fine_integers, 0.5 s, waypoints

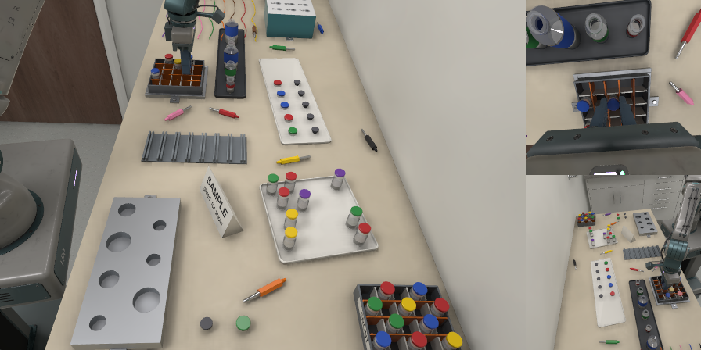R 441 421 49, -1 1 -100, -17 -99 -1, 20. Camera 403 -495 587, 20 66 -72, 97 -22 7
44058,42111,4912,-31215,2687,95,2041

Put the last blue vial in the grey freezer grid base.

44118,42042,4698,-31244,2695,68,3036
